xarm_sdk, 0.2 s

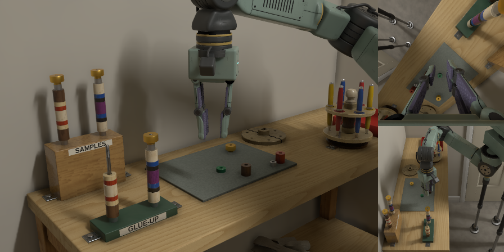R 623 6 129, 1 1 -100, 96 26 1, 25. Camera 314 702 374, 44 -85 -30, -89 -45 -2
arm.set_servo_cartesian([623.4, 5.9, 129.0, 179.6, -0.3, 105.3])
arm.set_gripper_position(180)

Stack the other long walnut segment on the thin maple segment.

arm.set_servo_cartesian([603.9, -35.1, 103.2, 180.0, -0.2, 105.2])
